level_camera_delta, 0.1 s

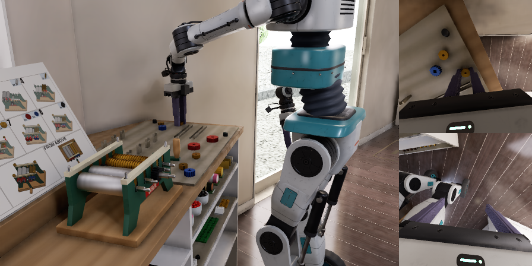R 413 559 1534, 17 94 -29, 52 16 84, 128. L -88 409 1469, 0 100 0, 62 0 79, 26. Base. Camera 1175, -1 30 95, 100 2 0

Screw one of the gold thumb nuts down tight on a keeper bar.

L500493500500500500475 B500500500
